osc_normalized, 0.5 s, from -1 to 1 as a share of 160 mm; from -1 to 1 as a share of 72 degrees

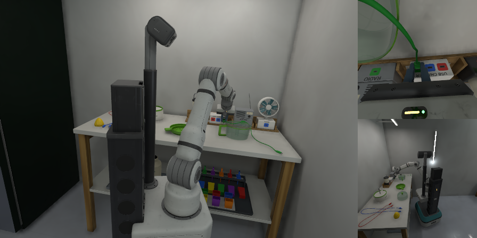R 416 580 53, 15 49 -86, -95 30 0, 15. Base. Camera -70 -689 452, 13 95 -30, 99 -12 6

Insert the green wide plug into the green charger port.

[0.020, 0.063, -0.001, 0.004, -0.002, 0.000, 0.90, 0.000, 0.000, 0.000]
